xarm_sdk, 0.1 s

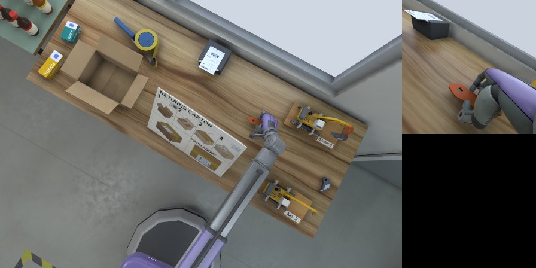R 899 -86 21, -5 25 -97, 100 8 -3, 7, tips 18 28 104, 18 66 105, 7 33 76, -8 30 68, -17 31 61. Base. Camera 606 87 1416, 10 4 -99, 40 -92 1
arm.set_servo_cartesian([899.4, -85.9, 20.7, -178.0, -14.9, 94.2])
arm.set_gripper_position(60)
arm.move_thumb(17.9, 27.9, 104.3)
arm.move_index(17.7, 66.3, 104.7)
arm.move_middle(6.5, 32.8, 76.1)
arm.move_ring(-8.1, 29.7, 68.3)
arm.move_little(-17.3, 30.5, 60.8)
base.move(0.0, 0.0, 0.0)

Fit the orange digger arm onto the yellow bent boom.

arm.set_servo_cartesian([893.1, -99.6, 51.6, -180.4, -13.5, 92.8])
arm.set_gripper_position(37)
arm.move_thumb(17.7, 29.0, 103.2)
arm.move_index(18.0, 63.5, 103.8)
arm.move_middle(6.5, 33.0, 76.6)
arm.move_ring(-8.3, 29.5, 68.3)
arm.move_little(-16.3, 31.5, 63.5)
